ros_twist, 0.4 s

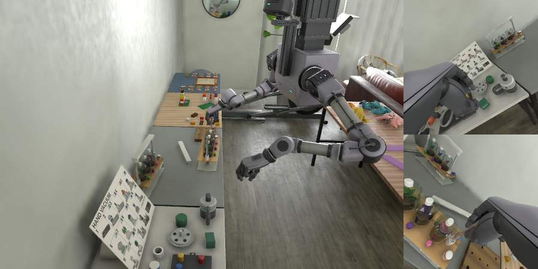R 356 -434 214, 4 -4 -100, 99 -16 4, 4, tips 15 38 124, 21 58 125, 5 57 125, -12 42 56, -28 40 51. L 399 350 323, 16 -5 -99, -95 25 -17, 23, tips 15 -28 124, 22 -66 125, 5 -66 125, -11 -40 66, -27 -38 60. Base. Camera 821 1359 1092, -19 -87 -46, -98 21 1

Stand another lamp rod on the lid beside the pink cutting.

right_twist: {linear: {x: 0.002, y: 0.000, z: -0.011}, angular: {x: 0.00, y: 0.00, z: 0.00}}
right_gripper: {position: 0.000}
right_thumb: {thumb_x: 0.005, thumb_y: 0.044, thumb_z: -0.025}
right_index: {index_x: -0.003, index_y: -0.024, index_z: -0.010}
right_middle: {middle_x: 0.000, middle_y: -0.024, middle_z: -0.015}
right_ring: {ring_x: 0.000, ring_y: 0.002, ring_z: 0.000}
right_little: {little_x: 0.000, little_y: 0.000, little_z: 0.000}
left_twist: {linear: {x: 0.000, y: 0.000, z: 0.000}, angular: {x: 0.00, y: 0.00, z: 0.00}}
left_gripper: {position: 0.024}
left_thumb: {thumb_x: 0.000, thumb_y: 0.000, thumb_z: 0.000}
left_index: {index_x: 0.000, index_y: 0.000, index_z: 0.000}
left_middle: {middle_x: 0.000, middle_y: 0.000, middle_z: 0.000}
left_ring: {ring_x: 0.000, ring_y: 0.000, ring_z: 0.000}
left_little: {little_x: 0.000, little_y: 0.000, little_z: 0.000}
cmd_vel: {linear: {x: 0.000, y: 0.000}, angular: {z: 0.000}}
